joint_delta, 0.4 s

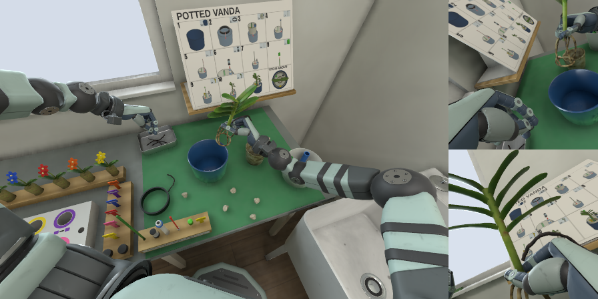R joints 88 16 50 83 -53 4 -17, 535 126 1040, -17 98 -2, 91 17 38, 0, tips 22 35 104, 14 40 105, 5 38 53, -8 37 47. L joints 171 37 -22 113 -9 -27 -41, 455 340 1036, -8 -26 -96, -96 27 1, 0, tips 13 -44 103, 22 -41 103, 4 -37 101, -8 -34 51. Torso joints 718. Base. Head 15 51. Camera 128 21 1445, 60 16 -78, 25 -97 0

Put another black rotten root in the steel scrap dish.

R501499500501501501499500t496508497i501490496m500500500r500500500 L501500499500500500499500t495506502i501501500m500496502r500500501 B500500377
